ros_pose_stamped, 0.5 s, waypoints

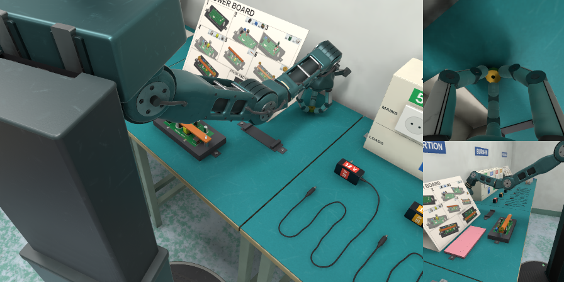R 642 -239 21, 0 0 -100, -99 -14 0, 20, tips 0 -19 152, 16 9 151, -16 9 151. Base. Camera -294 -309 754, 64 30 -71, 41 -91 -2
pose: {position: {x: 0.6419, y: -0.2393, z: 0.0211}, orientation: {x: 0.753, y: -0.658, z: 0.000, w: 0.002}}
gripper: {position: 0.0202}
thumb: {thumb_x: 0.0000, thumb_y: -0.0188, thumb_z: 0.1517}
index: {index_x: 0.0158, index_y: 0.0091, index_z: 0.1509}
middle: {middle_x: -0.0157, middle_y: 0.0091, middle_z: 0.1512}
base: {forward: 0.0000, left: 0.0000, turn_left: 0.000}

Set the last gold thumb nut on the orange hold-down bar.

pose: {position: {x: 0.6418, y: -0.2394, z: 0.0772}, orientation: {x: 0.753, y: -0.658, z: 0.001, w: 0.001}}
gripper: {position: 0.0058}
thumb: {thumb_x: 0.0000, thumb_y: -0.0108, thumb_z: 0.1487}
index: {index_x: 0.0098, index_y: 0.0041, index_z: 0.1479}
middle: {middle_x: -0.0079, middle_y: 0.0022, middle_z: 0.1474}
base: {forward: 0.0001, left: 0.0000, turn_left: 0.001}
